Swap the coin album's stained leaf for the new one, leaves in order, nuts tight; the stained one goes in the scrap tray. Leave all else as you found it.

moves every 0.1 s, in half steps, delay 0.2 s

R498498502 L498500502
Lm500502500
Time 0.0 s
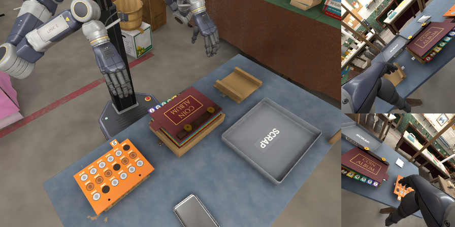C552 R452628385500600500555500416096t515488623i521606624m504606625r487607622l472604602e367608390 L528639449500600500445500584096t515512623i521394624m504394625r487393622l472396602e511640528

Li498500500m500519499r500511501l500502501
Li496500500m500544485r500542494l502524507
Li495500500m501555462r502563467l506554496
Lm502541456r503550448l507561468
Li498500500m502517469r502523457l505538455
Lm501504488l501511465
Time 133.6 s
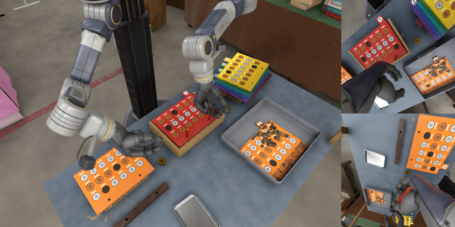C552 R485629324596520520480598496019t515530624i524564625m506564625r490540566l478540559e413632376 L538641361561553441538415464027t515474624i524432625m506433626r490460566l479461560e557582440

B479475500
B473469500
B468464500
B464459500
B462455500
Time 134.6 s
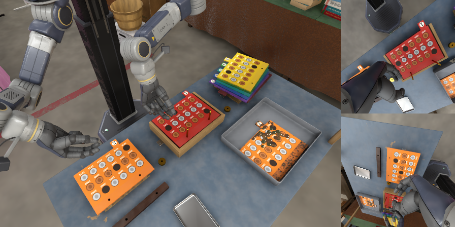C552 R438629323596520520480598496019t515530624i524564625m506564625r490540566l478540559e365632375 L491641360561553441538415464027t515474624i524432625m506433626r490460566l479461560e510582440

B459452500
B461456500
B465460500
B469464500
B474470500
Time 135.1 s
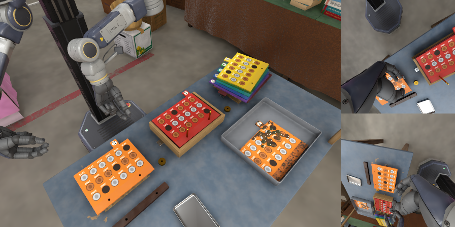C552 R402629323596520520480598496019t515530624i524564625m506564625r490540566l478540559e330632375 L454641360561553441538415464027t515474624i524432625m506433626r490460566l479461560e474582440

B479476500
B485483500
B492490500
hold
hold
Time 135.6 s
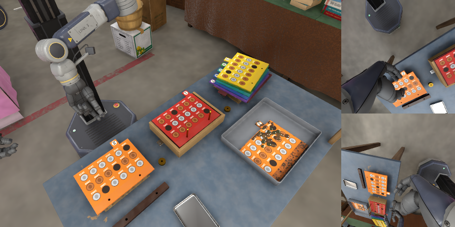C552 R381629323596520520480598496019t515530624i524564625m506564625r490540566l478540559e309632375 L434641360562553441538415464027t515474624i524432625m506433626r490460566l479461560e454582440

hold
hold
hold
hold
hold
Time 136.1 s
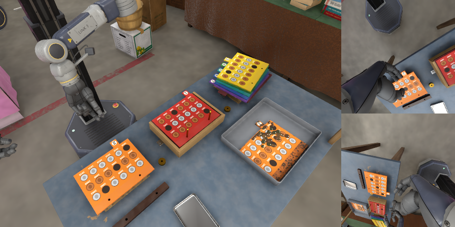C552 R381629323596521520480598496019t515530624i524564625m506564625r490540566l478540559e308632375 L434642360561553441539415464027t515474624i524432625m506433626r490460566l479461560e453582439

hold
L500520504m500502499
L496544504t500496500i500504500m500503499
L494572504498500498500m500503500
L494592504t501500500i500499500m501500500e490544490
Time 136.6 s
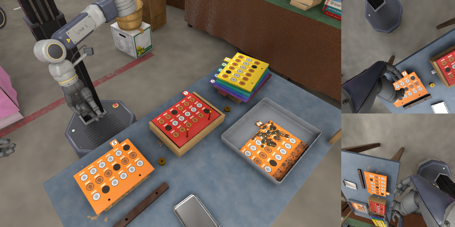C552 R381629323596520520480598496019t515530624i524564625m506564625r490540566l478540559e308632375 L433643360561553441538415464026t515474624i524432625m506433626r490460566l479461560e453583439

L498600502t501489497i499504499m500506498r500500499l500500499
L506592494t500499500i500501500m500501500r500501500l501500500
L521568481t501490498i499506499m500505499r500500499l500500499
L531540469t502481493i499510497m500509496r500500497l501500497
L532518466t499504502i500499501m500498501r500500501l500499500
